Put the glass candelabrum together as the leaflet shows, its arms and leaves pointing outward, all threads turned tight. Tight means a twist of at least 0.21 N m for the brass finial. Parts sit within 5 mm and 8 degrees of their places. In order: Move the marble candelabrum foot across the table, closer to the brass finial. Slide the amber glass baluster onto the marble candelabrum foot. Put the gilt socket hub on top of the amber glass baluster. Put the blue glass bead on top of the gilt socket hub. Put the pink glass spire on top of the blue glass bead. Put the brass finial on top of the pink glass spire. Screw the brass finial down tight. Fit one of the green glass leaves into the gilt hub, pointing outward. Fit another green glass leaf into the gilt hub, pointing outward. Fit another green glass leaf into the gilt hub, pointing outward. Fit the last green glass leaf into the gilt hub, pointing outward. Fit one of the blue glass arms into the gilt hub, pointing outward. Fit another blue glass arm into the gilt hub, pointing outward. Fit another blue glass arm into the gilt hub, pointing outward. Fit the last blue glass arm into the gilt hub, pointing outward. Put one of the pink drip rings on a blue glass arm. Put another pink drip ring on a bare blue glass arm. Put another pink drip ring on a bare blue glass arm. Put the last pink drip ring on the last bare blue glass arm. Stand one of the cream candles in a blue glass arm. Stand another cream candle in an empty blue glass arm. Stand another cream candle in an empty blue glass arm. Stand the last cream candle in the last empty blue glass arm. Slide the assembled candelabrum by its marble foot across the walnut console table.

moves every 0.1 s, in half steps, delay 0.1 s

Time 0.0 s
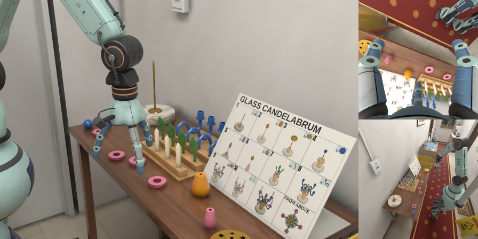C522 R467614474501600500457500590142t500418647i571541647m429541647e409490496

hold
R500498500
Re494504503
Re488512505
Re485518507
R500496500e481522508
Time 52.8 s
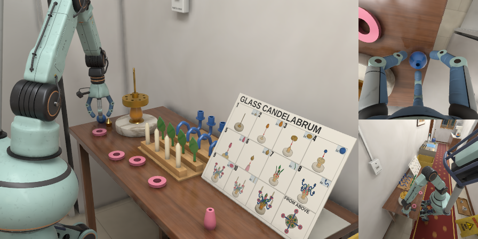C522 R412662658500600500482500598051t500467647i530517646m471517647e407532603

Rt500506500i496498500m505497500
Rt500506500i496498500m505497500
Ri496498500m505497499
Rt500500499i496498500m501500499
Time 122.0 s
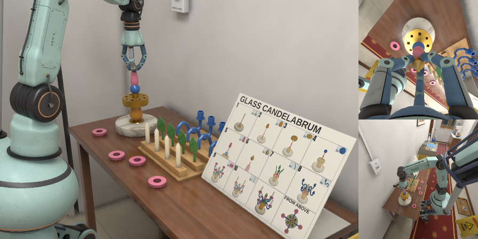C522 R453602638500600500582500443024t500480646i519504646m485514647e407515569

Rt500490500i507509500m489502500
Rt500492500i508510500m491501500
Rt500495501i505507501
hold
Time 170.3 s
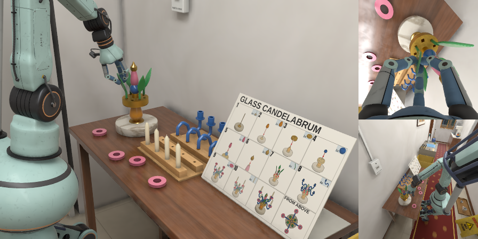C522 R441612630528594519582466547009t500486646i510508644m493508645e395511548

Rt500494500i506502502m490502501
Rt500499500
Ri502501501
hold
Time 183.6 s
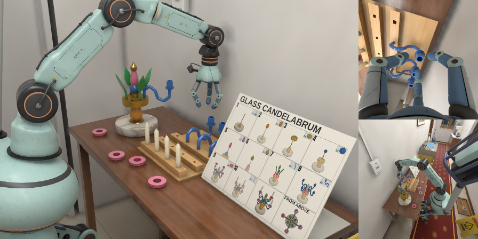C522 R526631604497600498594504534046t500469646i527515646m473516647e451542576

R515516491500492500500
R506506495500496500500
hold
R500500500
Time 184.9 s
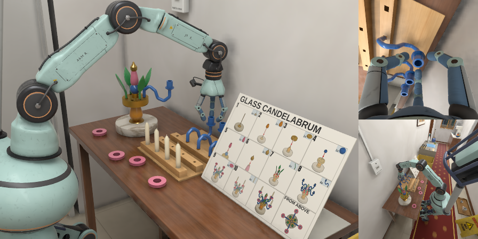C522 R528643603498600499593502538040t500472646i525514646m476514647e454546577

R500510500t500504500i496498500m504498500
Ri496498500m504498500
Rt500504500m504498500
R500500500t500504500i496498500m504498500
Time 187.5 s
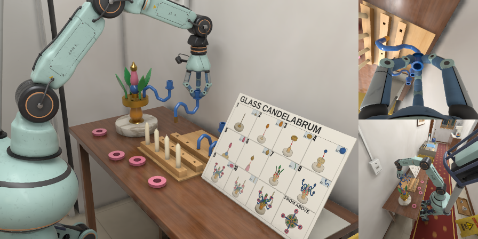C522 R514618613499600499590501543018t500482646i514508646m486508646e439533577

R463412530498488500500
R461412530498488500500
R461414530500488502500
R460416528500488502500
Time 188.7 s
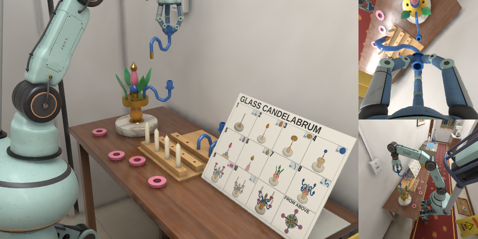C522 R487559632499600498574502567018t500482646i514508646m486508646e426526581

R451458561498482502500
R456498570498482500500
R463536574500482500500
R470562569500484502500
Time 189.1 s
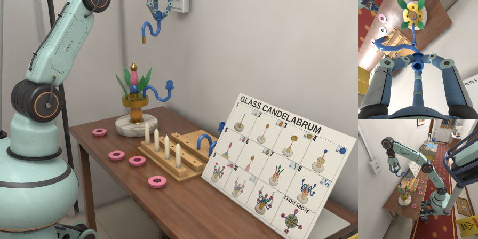C522 R477554646500600497565502576018t500482646i514508646m486508646e426531590

R478572562500488502500
R479578560500488502500
R479576558500488500500
R479576560500488500500
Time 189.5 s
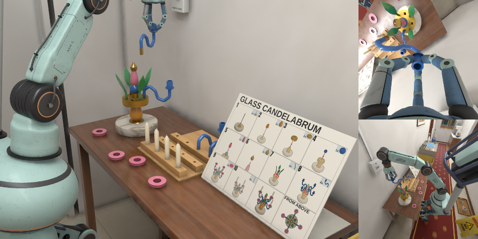C522 R472567658499600496558503582018t500482646i514508646m486508646e424532594

R479578560500488500500
R481576560502488500500
R481576558502488500500
R481576558500488500500
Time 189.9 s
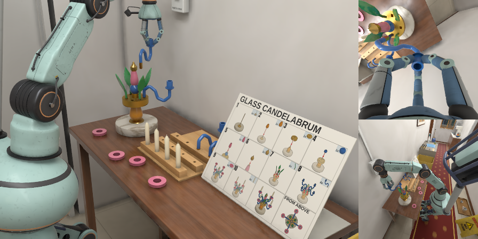C522 R468585671500600496550504586018t500482646i514508646m486508646e423537601

R481574552500488502500
R480566518500490502500
R478556480502494500500
R484534461
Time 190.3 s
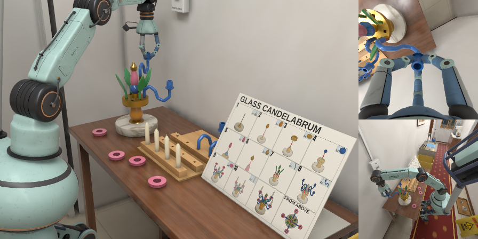C522 R463601681499600495542505590018t500482646i514508646m486508646e423542607

R491520463
R496510478
R497504490
hold
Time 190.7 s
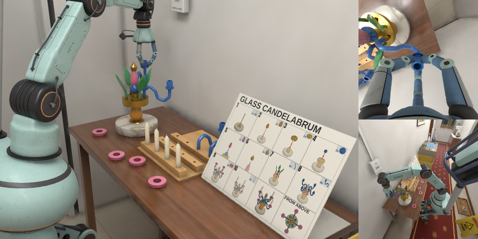C522 R461607674500600497542503591018t500482646i514508646m486508646e420535600

hold
hold
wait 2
R500508500498500500500
R502516502
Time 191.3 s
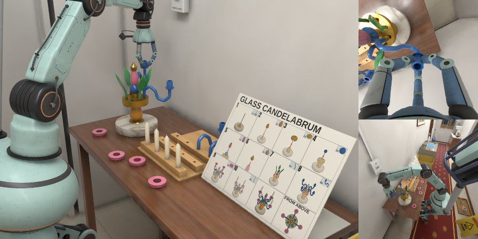C522 R461607673500600496542504591018t500482646i514508646m486508646e420535600

R502514502498498500500
R500506502
hold
hold
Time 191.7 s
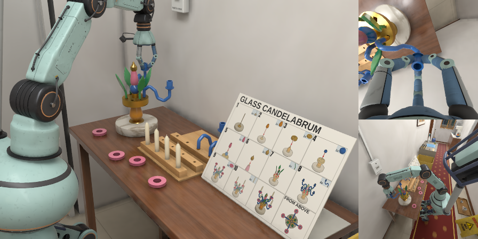C522 R461609674500600495541504591018t500482646i514508646m486508646e421536601

hold
R500502498
R500506498
R500508500
R500508500
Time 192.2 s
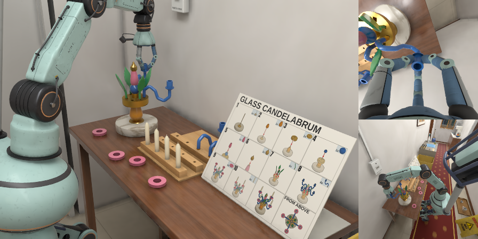C522 R461611674500600495541504591018t500482646i514508646m486508646e421536601

R500508500t500519490m520486487
R500508500
R500508500
R500506500
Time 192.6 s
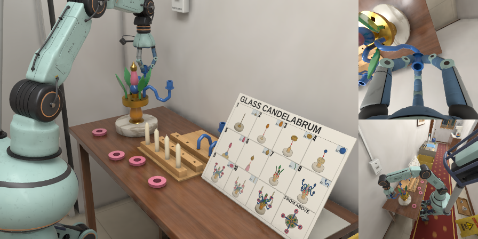C522 R461612674500600495541504591018t500482646i514508646m485508646e421536601

hold
hold
R500500500
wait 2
R500506500
R500514498
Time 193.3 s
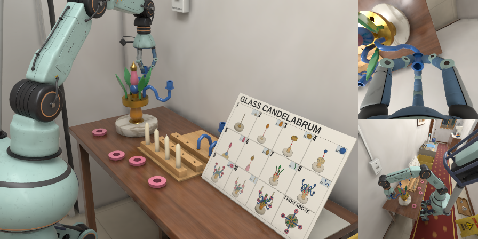C522 R461613674500600495541504591018t500482646i514508646m485508646e421536601

R500518498502500500500
R500514498
R500508498
hold
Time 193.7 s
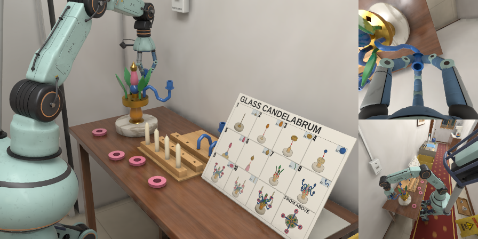C522 R461616674500600496541503591018t500482646i514508646m485508646e421536601

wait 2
Rt500510495i489493494m511493494
Rt500499500i499500500m501500500
Rt500498500i502501500m498501500
Rt500496500i503502500m497501500
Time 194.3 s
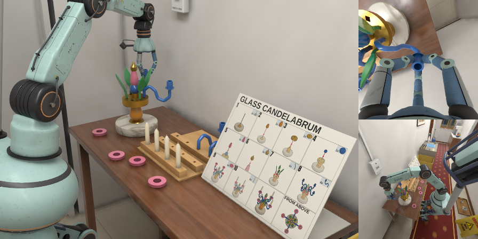C522 R461616674500600496541503591022t500481646i516510646m484509647e421536601

Rt500489500i509505500m490505500
Rt500490501i511506500m489506500
Ri509504500m492505500
Ri504502500m497502500
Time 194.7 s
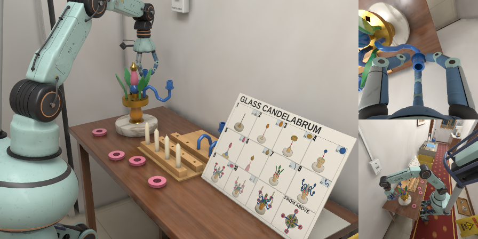C522 R461617673500600496541504591041t500471646i524514646m475514646e421536601

hold
hold
R500474500
R500448500500498500500
R505434493500482500500
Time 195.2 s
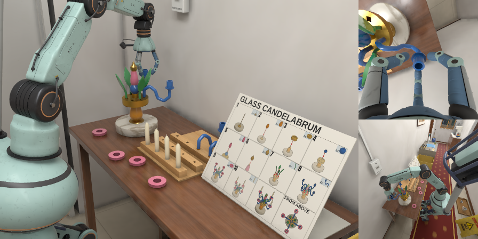C522 R461613673500600496541503591044t500470647i526515646m474515646e421535600

R515434485500464502500
R524452474500444504500
R529472467500430504500
R529484467500424504500
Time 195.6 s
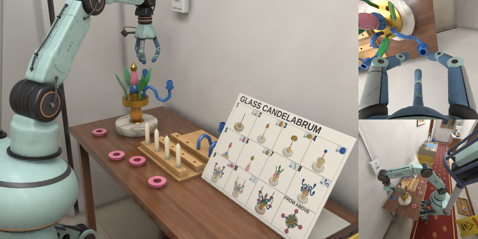C522 R464601670500600497516503599044t500470647i526515646m474515646e421533597

R529488465502422504500t500499500m499501500
R531490465502422504500
R533490463500422504500
R536494460500420504500
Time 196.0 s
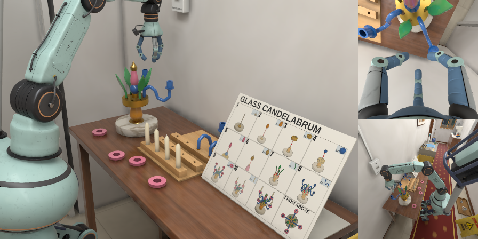C522 R472598662499600498453501588045t500469647i526515646m473515646e423531592

R538496456502422504500
R547502443502424504500
R556510435502430502500
R564524430502450502500
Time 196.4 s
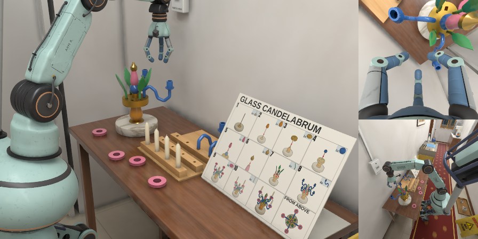C522 R481598651497600498413499549046t500469647i526515646m473516646e426529587

R565532426500470502500
R565538424
R565542424500496498500
R565544426
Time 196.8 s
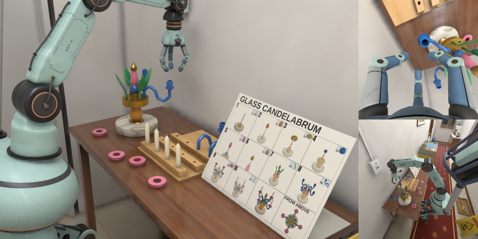C522 R494604637496600498405497531046t500469647i526515646m473516646e430529583

R565544426
R565544426
R564542428
R564542428
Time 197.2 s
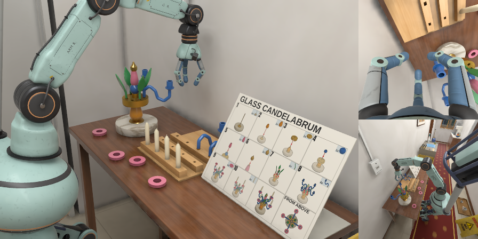C522 R510615619497600498405497530046t500469647i526515646m473516646e439533578

R563542426
R565544426
R565544426
R564542428
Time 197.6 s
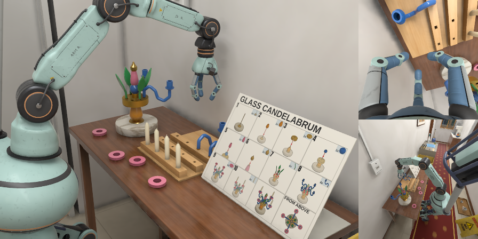C522 R524624603497600498405498530046t500469647i526515646m473516646e449540574

R558538432
R545532446
R531522465
R518512480
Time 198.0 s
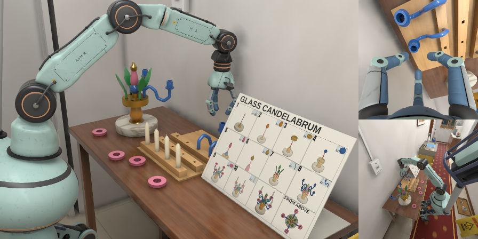C522 R535631591497600498405498530046t500469647i526515646m473516646e456545571

R507504491500500500500
R502502498
hold
hold
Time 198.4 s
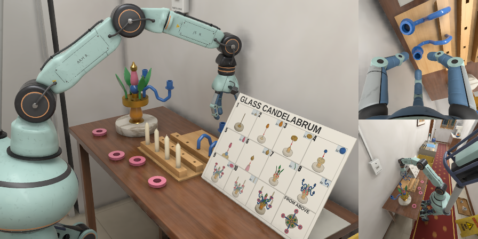C522 R538633588497600498405498530046t500469647i526515646m473516646e458548570

hold
R500514500
R498532500
R498540500500502498500
R500540500t500505500i497498501m504498500
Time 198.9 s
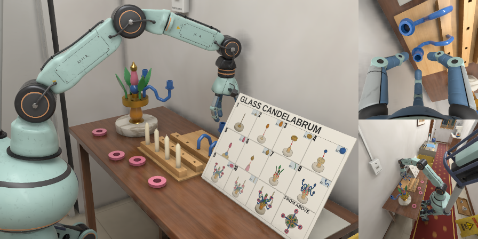C522 R538637588497600498405498530046t500469647i526515646m473516646e459549570

R500534498
R500522500t500505500i496498500m504498500
R500510500t500505500i495497500m504497500
Rt500505500i495497500m504497500
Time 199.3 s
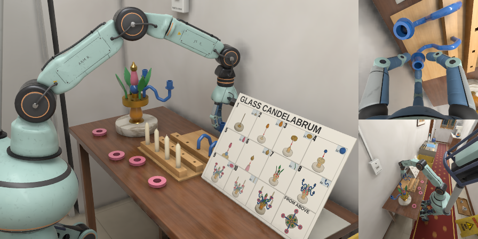C522 R538643588498600498405499531038t500474647i524514647m476514646e460550571

R500500500t500505500i495497500m504497500
Rt500505500i495497500m504498500
R500502500t500505500i495497500m504498500
Rt500505500i495497500m504498500
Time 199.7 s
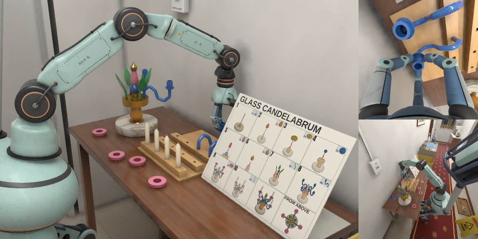C522 R538644588498600498405499531025t500481647i517510647m481511647e460550571

Rt500501500i495497500m504498500
Rt500504498i495497497m505497498
Rt500512494i486492491m514492492
R500502500t500518491i479488486m521488487
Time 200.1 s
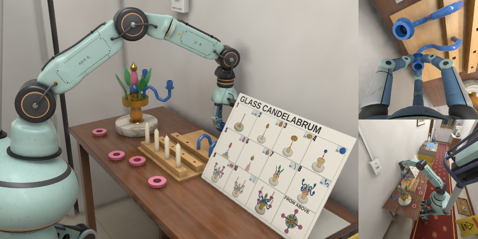C522 R538644588498600498405499531021t500482647i515508647m483510647e460550571

Rt500514493i483491490m517490490
Rm516491491
hold
Rm516490491
R500496500
R500480500
R500462500
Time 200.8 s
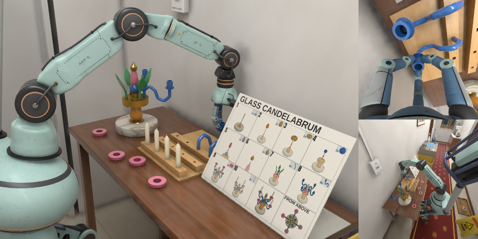C522 R538643588498600498405499531019t500483646i515508646m484509646e459550571

R496452500t500515493i481489489m518489489
R488450501t500516492i480488488m519488488
R464454503t500518491i478487486m521487487
R440460506500506500500t500518490i477486484m522486485
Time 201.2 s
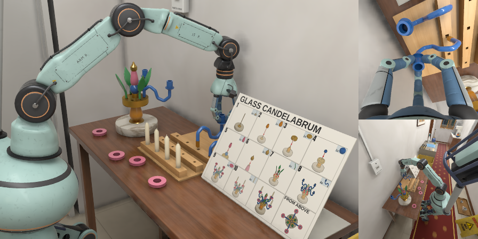C522 R536635588498600498405499531018t500484646i514508646m484509646e457546570

R424462505500522500500
R416466506500540500500
R414470506500554500500
R416472506500564500500
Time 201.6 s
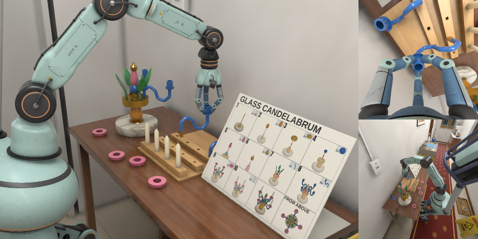C522 R521627589499600499411500546018t500484646i514508646m484509646e443533569

R418472506500568500500
R416472504500570502500
R416472504500568502500
R418474506500568500500
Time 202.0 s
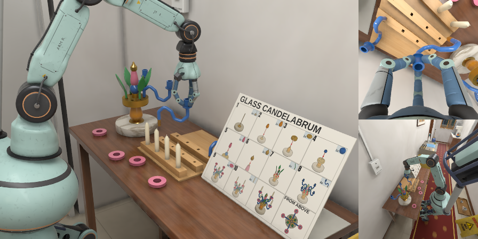C522 R501620590500600500449500586018t500484646i514508646m484509646e423520566

R416472506500568500500
R416472504502568502500
R418474504502568502500
R418474506502568502500
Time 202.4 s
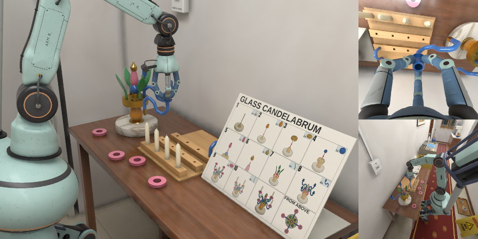C522 R485615590501600501491499600018t500484646i514508646m484509646e411515563

R418472506502568502500
R418472506502568502500
R418472506502568504500
R418472506502568504500
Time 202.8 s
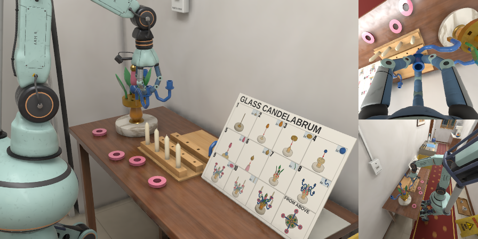C522 R464608592501600503547497588018t500484646i514508646m484509646e390511553

R418474506502568504500
R421476509502566502500m523487486
R442490529502552502500
R470506547502534504500
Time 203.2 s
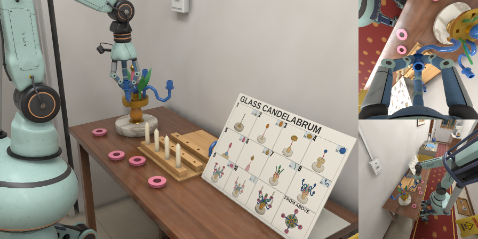C522 R449604593502600504580496560018t500484646i514508646m484509646e380510545

R493516551500516504500
R504516542
R504510524
R503504510502500500500
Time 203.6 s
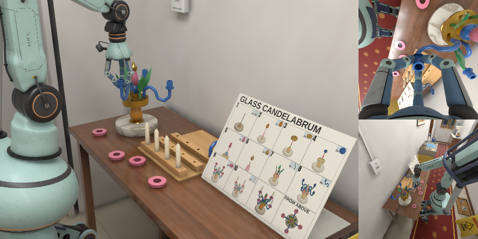C522 R446606603501600503588497547018t500484646i514508646m484509646e386510546

hold
hold
hold
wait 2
R498506498502498500500
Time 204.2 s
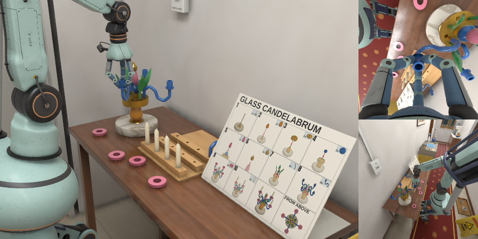C522 R446607603501600504588497547018t500484646i514508646m484509646e387510546

R498510496502496500500
R498508498
R498504498500498500500
hold
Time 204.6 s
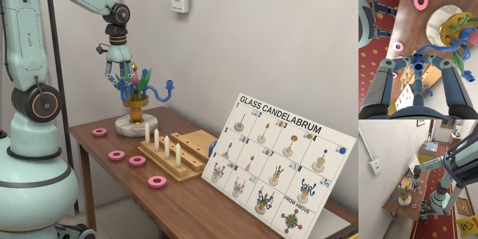C522 R445608603501600505587497548018t500484646i514508646m484509646e386510546

R500500500
hold
hold
hold
R500504500
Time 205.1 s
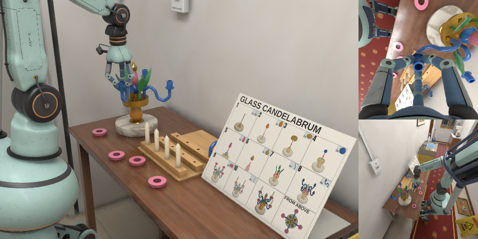C522 R445609603501600505587497549018t500484646i514508646m484509646e387510546

R500508498
R502508500500498500500
R502506500
R500508500
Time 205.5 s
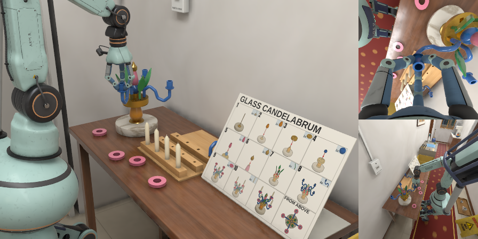C522 R446610603501600505587497550018t500484646i514508646m484509646e387510547

R498508500
R500508500
R500506500
R500504500
